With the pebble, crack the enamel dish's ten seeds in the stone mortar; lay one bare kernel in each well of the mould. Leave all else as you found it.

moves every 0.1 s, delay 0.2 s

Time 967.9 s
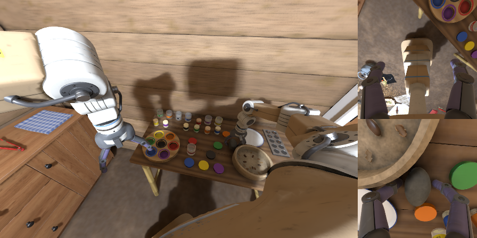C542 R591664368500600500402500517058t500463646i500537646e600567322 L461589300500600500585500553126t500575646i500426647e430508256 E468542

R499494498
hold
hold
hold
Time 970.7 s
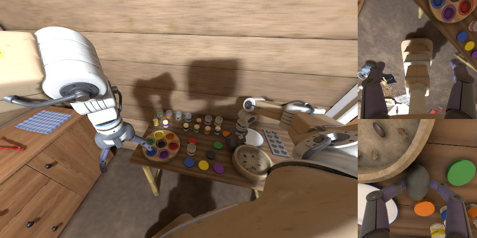C542 R591661368500600500402500517039t500473645i500528646e602565321 L461589300500600500585500553126t500575646i500426647e430508256 E468542

R502458495
R504450492
R511447484
R518451476
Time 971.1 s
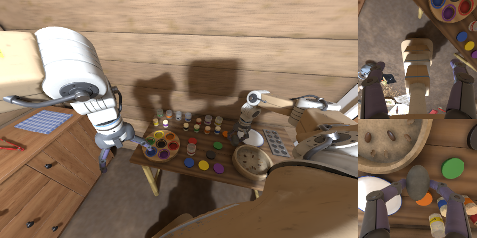C542 R592648367500600500402500517039t500473645i500528646e606560320 L461589300500600500585500553126t500575646i500426647e430508256 E468542

R525460469
R528471465
R527482465e518460473
R523490469e512471477
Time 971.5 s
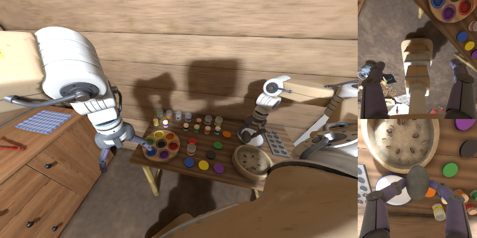C542 R600630357500600501402500517039t500473645i500528646e617544312 L461589300500600500585500553126t500575646i500426647e430508256 E468542

R519494475
R514496482
R508498489
hold
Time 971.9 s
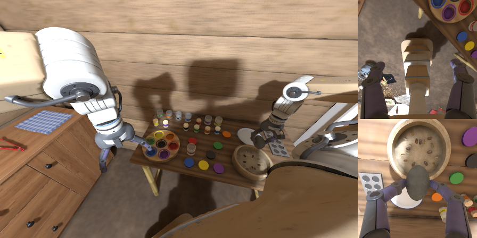C542 R610627345500600500402500517039t500473645i500528646e624529301 L461589300500600500585500553126t500575646i500426647e430508256 E468542

hold
R499497499
hold
hold
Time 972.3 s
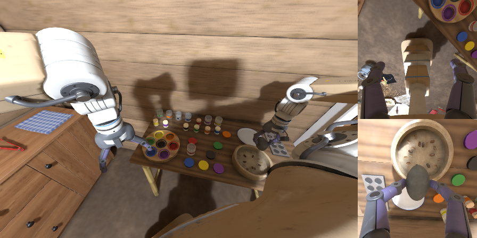C542 R611627344500600500402500517039t500473645i500528646e624527299 L461589300500600500585500553126t500575646i500426647e430508256 E468542

hold
hold
hold
hold
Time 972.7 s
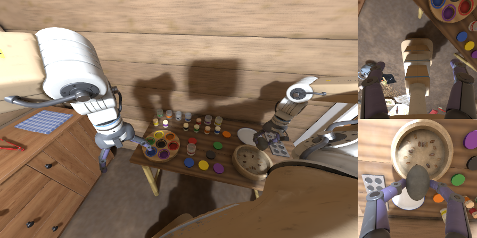C542 R611627344500600500402500517039t500473645i500528646e624527299 L461589300500600500585500553126t500575646i500426647e430508256 E468542

hold
hold
hold
R500566500
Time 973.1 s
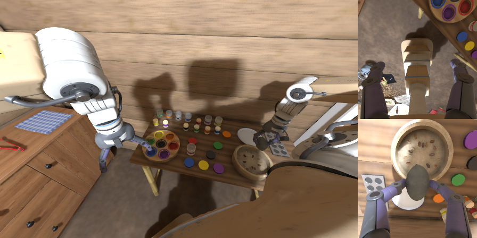C542 R611627344500600500402500517039t500473645i500528646e624527299 L461589300500600500585500553126t500575646i500426647e430508256 E468542

R501620500
R502536499
R500414498
R486410496
